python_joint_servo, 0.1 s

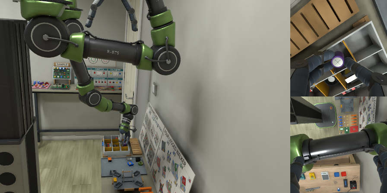R joints -4 76 129 -3 115 2, 274 -202 1619, 0 0 -100, 100 0 0, 126, tips 0 -75 146, 12 74 147, -12 74 147. L joints 33 14 58 13 -109 20, 411 403 849, 1 0 -100, -61 -79 -1, 16, tips 0 17 145, 12 -16 147, -12 -16 146. Torso joints 829. Base. Camera 235 -981 1625, 20 93 -30, 98 -18 8
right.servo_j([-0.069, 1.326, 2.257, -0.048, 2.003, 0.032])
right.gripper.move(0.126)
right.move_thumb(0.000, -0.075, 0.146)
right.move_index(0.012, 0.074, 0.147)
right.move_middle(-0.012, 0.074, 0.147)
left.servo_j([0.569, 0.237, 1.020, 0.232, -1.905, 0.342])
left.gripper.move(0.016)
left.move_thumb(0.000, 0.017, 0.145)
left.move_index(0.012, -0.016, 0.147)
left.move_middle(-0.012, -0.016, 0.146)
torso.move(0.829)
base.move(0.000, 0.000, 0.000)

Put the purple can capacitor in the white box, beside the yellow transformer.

right.servo_j([-0.069, 1.327, 2.258, -0.049, 2.001, 0.033])
left.servo_j([0.537, 0.251, 1.001, 0.126, -1.927, 0.194])
left.gripper.move(0.002)
left.move_thumb(0.000, 0.014, 0.144)
left.move_index(0.012, -0.012, 0.145)
left.move_middle(-0.012, -0.012, 0.145)
